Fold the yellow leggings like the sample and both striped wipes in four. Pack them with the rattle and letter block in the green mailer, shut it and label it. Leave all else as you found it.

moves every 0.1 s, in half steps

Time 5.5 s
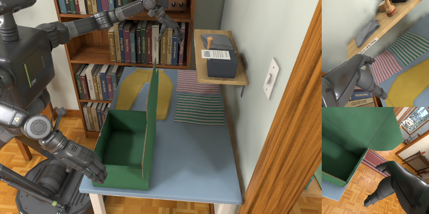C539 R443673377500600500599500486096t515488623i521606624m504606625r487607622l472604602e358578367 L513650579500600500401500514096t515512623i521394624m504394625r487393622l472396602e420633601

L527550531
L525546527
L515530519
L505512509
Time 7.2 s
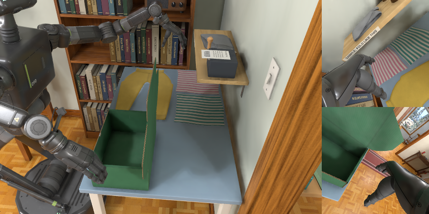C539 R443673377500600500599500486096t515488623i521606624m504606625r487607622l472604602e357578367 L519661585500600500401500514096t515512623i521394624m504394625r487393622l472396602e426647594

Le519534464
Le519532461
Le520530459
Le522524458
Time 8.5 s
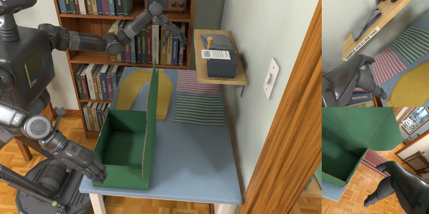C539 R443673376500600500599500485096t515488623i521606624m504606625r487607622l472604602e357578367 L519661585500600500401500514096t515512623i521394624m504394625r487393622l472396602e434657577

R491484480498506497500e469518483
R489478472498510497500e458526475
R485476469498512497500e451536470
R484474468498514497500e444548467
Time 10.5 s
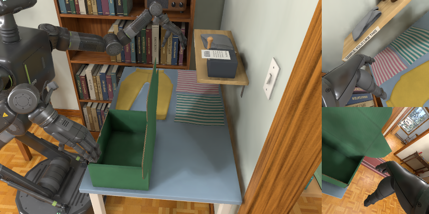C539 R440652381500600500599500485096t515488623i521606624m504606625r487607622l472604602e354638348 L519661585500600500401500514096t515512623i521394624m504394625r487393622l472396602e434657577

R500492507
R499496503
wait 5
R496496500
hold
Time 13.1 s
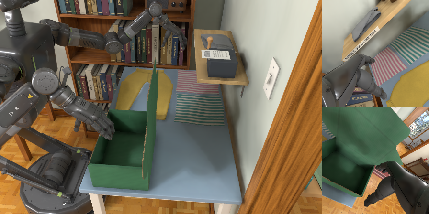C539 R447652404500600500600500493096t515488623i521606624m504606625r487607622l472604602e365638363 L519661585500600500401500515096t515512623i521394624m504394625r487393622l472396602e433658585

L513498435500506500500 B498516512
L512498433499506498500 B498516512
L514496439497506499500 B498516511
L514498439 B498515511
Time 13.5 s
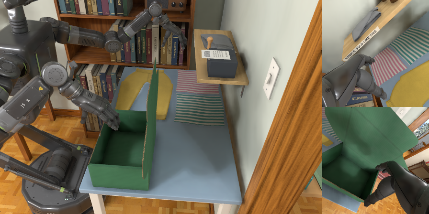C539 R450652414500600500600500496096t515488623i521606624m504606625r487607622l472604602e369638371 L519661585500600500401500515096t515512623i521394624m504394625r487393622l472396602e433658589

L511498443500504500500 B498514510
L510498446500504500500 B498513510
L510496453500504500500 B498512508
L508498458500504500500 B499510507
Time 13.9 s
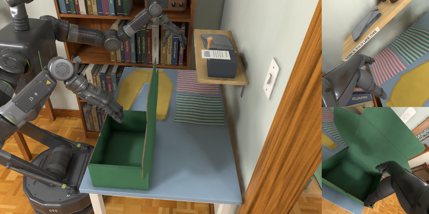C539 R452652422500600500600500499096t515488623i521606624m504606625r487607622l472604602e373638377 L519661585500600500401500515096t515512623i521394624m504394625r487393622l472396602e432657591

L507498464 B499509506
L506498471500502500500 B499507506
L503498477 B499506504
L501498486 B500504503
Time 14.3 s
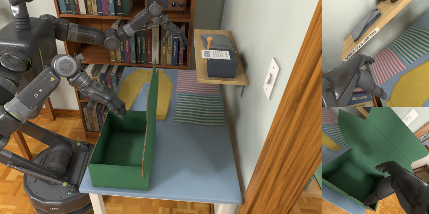C539 R453652426500600500600500500096t515488623i521606624m504606625r487607622l472604602e375638381 L519661585499600500401499515096t515512623i521394624m504394625r487393622l472396602e431656592

L500498491499502498500
hold
hold
hold
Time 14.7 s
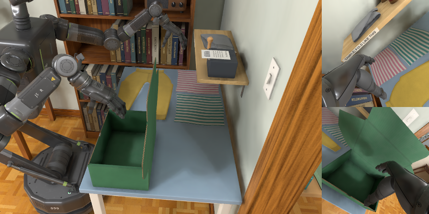C539 R453652427500600500600500500096t515488623i521606624m504606625r487607622l472604602e375638381 L519661584500600500401500515096t515512623i521394624m504394625r487393622l472396602e431656593

hold
L498498504
hold
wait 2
R497490502 L497490502
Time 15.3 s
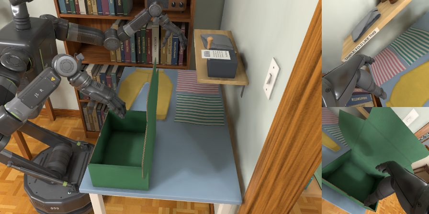C539 R453652427500600500600500500096t515488623i521606624m504606625r487607622l472604602e375638381 L519661584500600500401500515096t515512623i521394624m504394625r487393622l472396602e431656593

R497474502e504490502 L497474502e497474499
R497456502499500498500e506478506 L497454502499500498500e494452497
R497444502e507468508 L497438502e491436496
R495442503e511468507 L497442502e493436495
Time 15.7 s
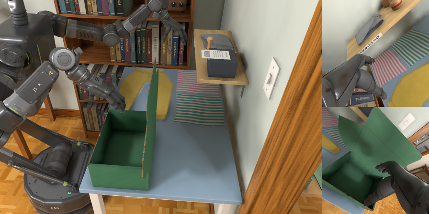C539 R453644427501600500600499500096t515488623i521606624m504606625r487607622l472604602e376635382 L519653584501600499401501515096t515512623i521394624m504394625r487393622l472396602e431648592

R498450501e509468508 L498452501e494440494
R501456502e507468508 L501460502e493444495
R501462502e501464506 L499466503e491448496
R499472503500500500500e498468504 L499476503e491458496
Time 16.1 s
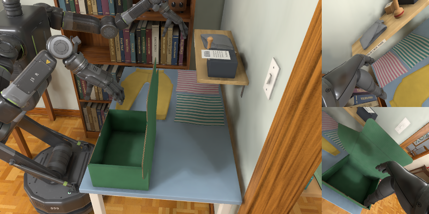C539 R453635427500600500600500500096t515488623i521606624m504606625r487607622l472604602e377628383 L519645584501600499401501515096t515512623i521394624m504394625r487393622l472396602e429637591

Le495482496
L497500502501500502500
hold
R499494503500500500500 L499494503
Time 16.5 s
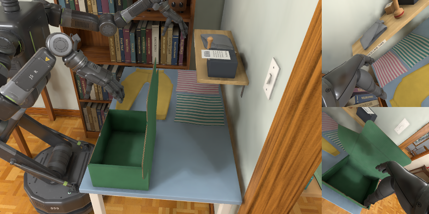C539 R453634427500600500600500500096t515488623i521606624m504606625r487607622l472604602e376626384 L519644584500600500401500515096t515512623i521394624m504394625r487393622l472396602e429634591

hold
R498496504t500501501i500499501m500498500r500498500l500499501 Lt500499500i500501500m500502500r500502500l500501501
R501504522t500507501i500493501m500493500r500493500l500495503 L497506502t500493501i500507501m500507500r500507500l500505503
R508514546500502500500t500511501i500488501m500488500r500488500l500492504 L495518503499498498500t500488501i500512501m500512500r500512500l500508504
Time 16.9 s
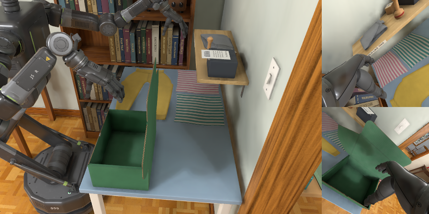C539 R453634428500600500600500500096t515491624i521602625m504604625r488604622l472603603e378627384 L519644584500600500401500515096t515509624i521397625m504397625r488396622l472397603e429634591

R511520563t500515501i500486501m500488500r500488500l501492504 L494528506499496498500t500485501i500514501m500512500r500512500l500508504
R512522569500502500500t500513500i500488500m500488500r500488500l501492504 L495528507t500487500i500512500m500512500r500512500l501508504
R511522567500502500500t500512500i500489500m500488500r500488500l500492503 L494528506500496500500t500488500i500511500m500512500r500512500l501508503
R510522566500504500500t500513500i500490500m500488500r500488500l500491502 L493528504t500487500i500511500m500512500r500512500l500509502
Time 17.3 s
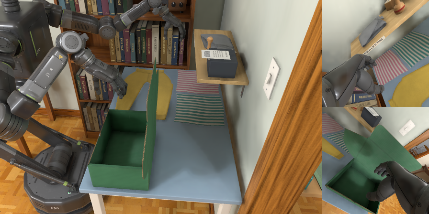C539 R456639441500600500600500499064t515507624i521586626m504587625r488587622l472591608e388632390 L518650585500600500401500513064t515492624i521414626m504413625r488413622l473408608e427639591

R510522566t500513500i500489500m500488500r500488500l500488501 L492528502t500487500i500512500m500512500r500512500l500512501
R511522567t500502500i500496500m500495500r500494500 L493528504500498500500t500498500i500504500m500505500r500506500
R511522567500502500500t501513498i500493499m500496499r500495500l500492500 L493528504500496500500t501487498i500507499m500504499r500506500l500508500
R512522565t500501500i500496500m500497500r500497500l500499500 L494528506500496500500t500499500i500504500m500503500r500503500l500501500
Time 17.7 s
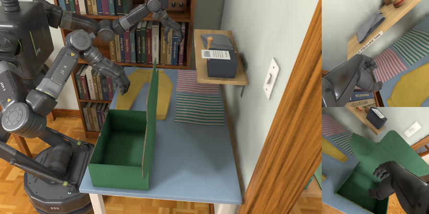C539 R458644453499600500600501497043t515518624i521576625m504577625r488577622l472579609e398637397 L517656585500600500401500511043t515481624i521424625m504423625r488424622l473421609e425644592

R512522565500502500500t500503500i500496500m500495500r500496500l500496500e542504533 L495528503500496500500t500497500m500505500r500504500l500504500
R512522565499502498500t500509499i500494499e538496531 L495528503t500490498i500507499m500504500r500502500
R510522566499504498500t500499500i500499500m500499500l500501500e540500537 L495528503500498500500t499501500i500501500m500501500l500499500
R510522566t500498500m500499500l500499500 L493526504500498500500t499502500i500499500m500501500l500501500
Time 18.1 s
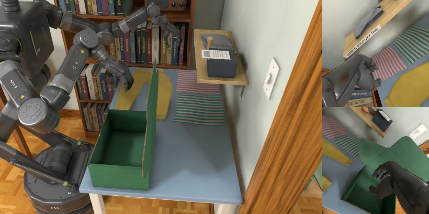C539 R461649466500600500600500495030t515526624i521570625m504573625r488573622l472576609e406638404 L517662586500600500400500509029t515473623i521431625m504427625r488427622l472424609e423648592

R510522566500502500500 L493528504500496500500
R512522565500502500500i500501500 L495528503i500498500
R512522565500502500500 L495528503500496500500
R512524565500502500500 L494530501
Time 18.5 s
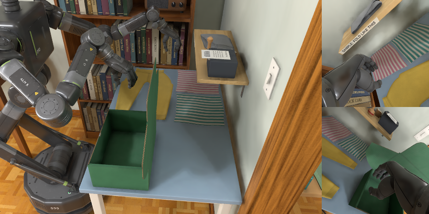C539 R464654479499600500600501494036t515521624i521572625m504572625r488573622l472575609e414641415 L516669587500600500400500507035t515478624i521428625m504428625r488427622l472425609e421651592

R513526559 L494528501
R515532554 L494528501500498500500
R516536548 L493526504500496500500
R518536547502502499500 L493528504
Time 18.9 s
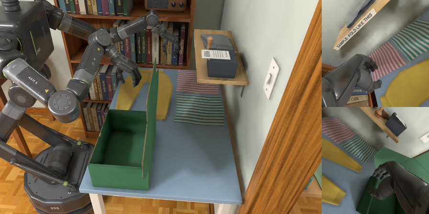C539 R467660490499600500600501493036t515521624i521572625m504572625r488573622l472575609e418645424 L515675587500600500400500505035t515478624i521428625m504428625r488427622l472425609e419655592

R518536547 L495528503499496498500
R518534547 L494528501
R518534547 L494528501500496500500
R518536547e512508537 L494526501
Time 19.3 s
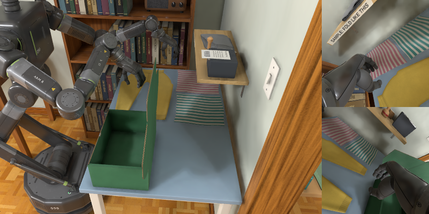C539 R471668500499600500600501492036t515521624i521572625m504572625r488573622l472575609e420648432 L514681588501600499400501503035t515478624i521428625m504428625r488427622l472425609e417658592

R518536547 L494528501500498500500
R517536546 L494528501500498500500
R515534547 L495528503500496500500
R517534546 L494528501500496500500
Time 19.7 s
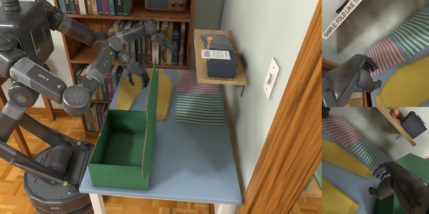C539 R475675509499600500600501492036t515521624i521572625m504572625r488573622l472575609e422650440 L514687588500600499400500501035t515478624i521428625m504428625r488427622l472425609e415661592

R522540534 L494528501
R526548517 L494526501500498500500
R530550504 L494526501500496500500
R531552501 L494528501
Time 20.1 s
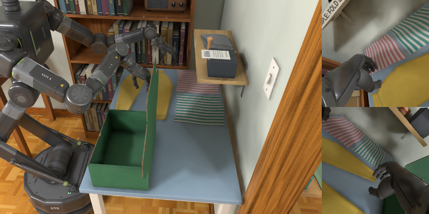C539 R479683514499600500600501492036t515521624i521572625m504572625r488573622l472575609e422653445 L513692589500600499400500499035t515478624i521428625m504428625r488427622l472425609e413663592

R530550504 L496528500500496500500
R530552504 L495528503
R530550504 L494528501502496499500
R532550503e501506518 L494528501
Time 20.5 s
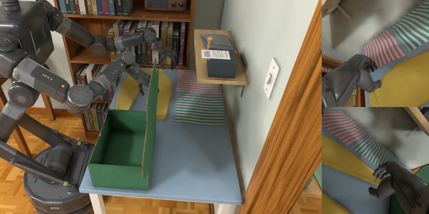C539 R486695515499600500600501492036t515521624i521572625m504572625r488573622l472575609e421655448 L512699589500600500400500496035t515478624i521428625m504428625r488427622l472425609e411665591

R536542498 L496526500
R544532489 L494528501500498500500
R548522484 L494528501500496500500
R550522483 L494528501
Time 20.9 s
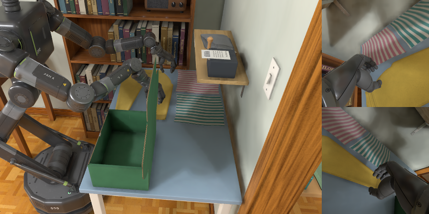C539 R494702514499600500600501492036t515521624i521572625m504572625r488573622l472575609e422655452 L512704590500600500400500495035t515478624i521428625m504428625r488427622l472425609e410667591

R549522481 L496516500500498500500
R549522481 L497506499
R534514487
hold
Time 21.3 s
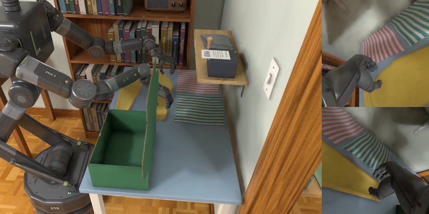C539 R504707511499600500600501492036t515521624i521572625m504572625r488573622l472575609e423654456 L511708590500600500400500493035t515478624i521428625m504428625r488427622l472425609e409668591

hold
hold
hold
hold
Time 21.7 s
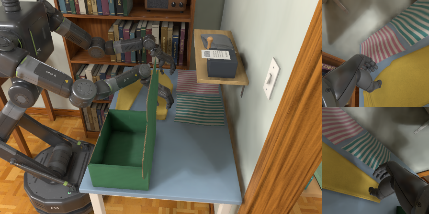C539 R505707511500600500600500492036t515521624i521572625m504572625r488573622l472575609e423653456 L511708590500600500400500494035t515478624i521428625m504428625r488427622l472425609e409668591

R497506499 L496504498499494498500
R496512498499502498500 L495512496501490497500
R496518498 L493518495501486497500
R496518498500504496500 L494516497501486497500
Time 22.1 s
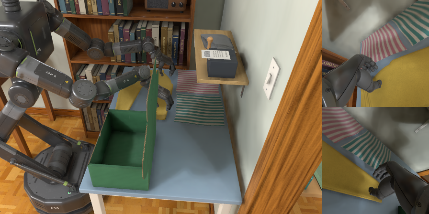C539 R504710511500600500600500491036t515521624i521572625m504572625r488573622l472575609e423654457 L510710589502600500401502487035t515478624i521428625m504428625r488427622l472425609e408670589

R496518498 L494514497501486497500
R496516498501504497500 L494514497501488497500e494506501
L496510498501492497500e496502505
hold
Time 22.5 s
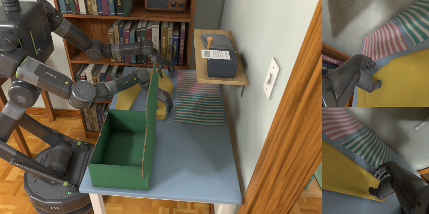C539 R504713510502600500599498489036t515521624i521572625m504572625r488573622l472575609e422656457 L510713589503600500402503480035t515478624i521428625m504428625r488427622l472425609e406671589

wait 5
R498498497
hold
hold
hold
R499502498 L499500498
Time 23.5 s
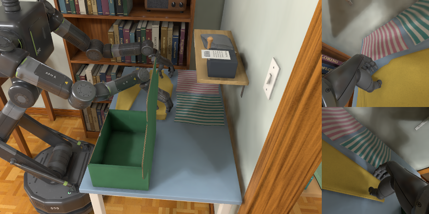C539 R504713510502600500599498489036t515521624i521572625m504572625r488573622l472575609e422656457 L510713589503600500402503480035t515478624i521428625m504428625r488427622l472425609e406671589

R499506498 L499504498
L498504497
hold
R497498499 L497498499
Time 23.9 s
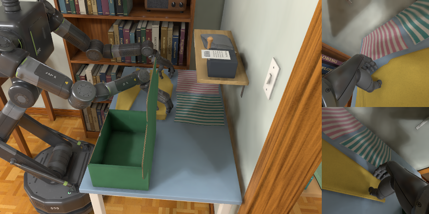C539 R504714510502600500599498489036t515521624i521572625m504572625r488573622l472575609e422656458 L510714589503600500402503480035t515478624i521428625m504428625r488427622l472425609e406671589

hold
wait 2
R499500498 L499500498
R499504498 L499502498
L499502498
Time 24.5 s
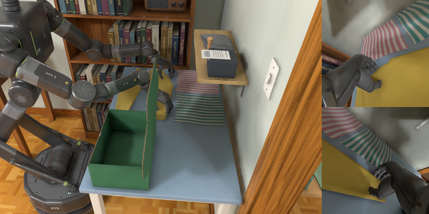C539 R504715510502600500599498489036t515521624i521572625m504572625r488573622l472575609e421657458 L510715589503600500402503480035t515478624i521428625m504428625r488427622l472425609e406671589

hold
hold
hold
R497500499 L496500498
R497502499
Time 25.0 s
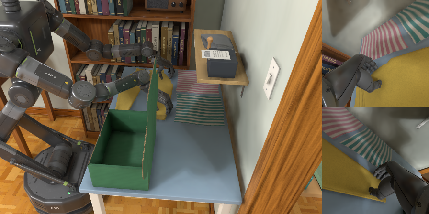C539 R504715510502600500599498489036t515521624i521572625m504572625r488573622l472575609e421657458 L510715589503600500402503480035t515478624i521428625m504428625r488427622l472425609e406671589

L497500499
Lt501501501
Rt500500501
hold
Rt500499501
L499500498
L499502498
L498504497
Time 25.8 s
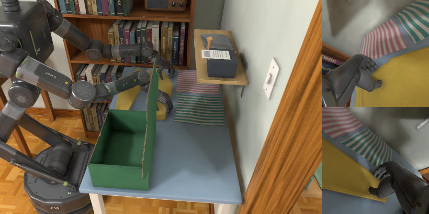C539 R504715510502600500599498489035t515522625i521572625m504572625r488573622l472575609e421657458 L510716589503600500402503480036t515478625i521428625m504428625r488427622l472425609e406671589

Lt500501500
hold
Rt500498500 Lt501502500
hold
Rt500501499r500498500l500498500 L497502499t501499500i500502500m500501500r500502500l500502500
Rt500506499i500498500m500499500r500494500l500494500 Lt501493499i500503500r500506500l500506500
Rt501511498i500495499m500498499 Lt502485497i500507499m500503499
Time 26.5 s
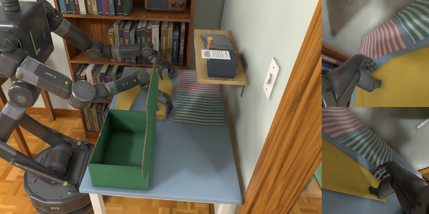C539 R504716510502600500599498489032t515525624i521571625m504571625r488569622l472571609e421657458 L510716589503600500402503480031t515475624i521430625m504429625r488431622l472429609e406671589

R499500498t501515497i500493499m500496499 Lt502479495i500509498m500505499
Rt502516496i500492498m500495499l500498500 Lt502482495i500509498m500506499r500503500l500503500
Rt501513496i500492498m500495499r500498500l500498500 Lt501490497m500505499r500503500l500503500
Rt501509498m500496500r500497500l500497500 Lt500498500m500503500r500504500l500504500
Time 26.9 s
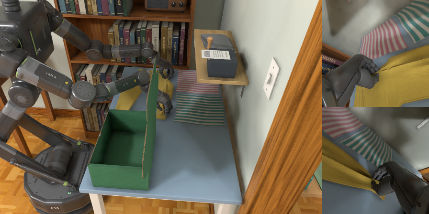C539 R504716510502600500599498489006t517542620i521561623m504566624r488566622l472568609e421657458 L510716589503600500402503480005t517457619i521439623m504436624r488435622l472433609e406672589

Rt500503500i500497500r500497500l500497500 Lt499504502i500501500r500504500l500504500
R499498498t500502500i500498500m500498500r500497500l500497500 Lt499503502m500501501
Rt499501500i500497500m500498500r500497500l500497500 Lm500501500r500503500l500503500
Rm500497500r500497500l500497500 Lt500499500i500502500m500502500
Rr500497500 Lt501494498i500505499m500503499r500502500
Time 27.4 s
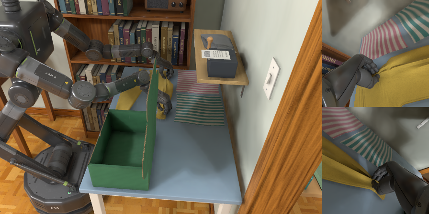C539 R504716510502600500599498489003t517544620i521560624m504563624r488562622l472564609e421657458 L510716589503600500402503480007t516460621i521439623m504437624r488439622l472437609e406672589

Rt500503500i500496500m500498500l500498500 Lt501491497i500506499m500504499l500501500
Rt501508497i499494498m500497499r500498500 Lt501486495i499508498m500505499r500501500l500501500
Rt501512495i499492497m500496498l501498500 Lt502484493i499510497m500506499r500502500l500502500
Rt501514494i499490497m500495499r500498500l501498500 Lt502481491i499512496m500506498r500502500l500502500
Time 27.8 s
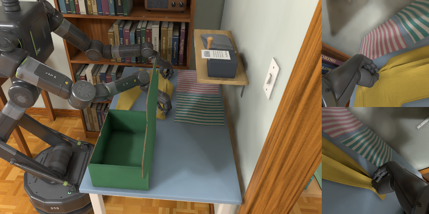C539 R504716510502600500599498489000t516545620i521559624m504560623r488559622l472561609e421657458 L510716589503600500402503480000t516456621i520442624m504442624r488441622l472439609e406672589

Rt502517492i500488496m500495499 Lt503480490i500514495m500506498r500503500l500503500
Rt503524486i500483493m500493497l500499500 Li500515495m500506498
Rt504527484i499480492m500492497r500498500l500498500 Lt503477488i499517494m500507498r500503500l500503500
Lt503476487i498518493
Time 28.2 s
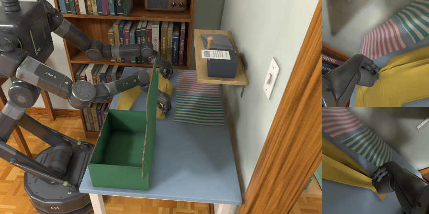C539 R504716510502600500599498489000t515547620i520560625m504557623r488557622l473559609e421657458 L510716589503600500402503480000t516455621i521442625m504445623r488445622l472443609e406672589

Rt504527484m501492497r500498500l500498500 Lt503472484i498520492m501507497r500502500l500502500
Rt505528482i500477490m501491496r500498500l500498500 Lt505469481i499522490m501508496r500502500l501502500
Rt506529482r500498500 Lt506469481i501523490m501509496
Rm501490496
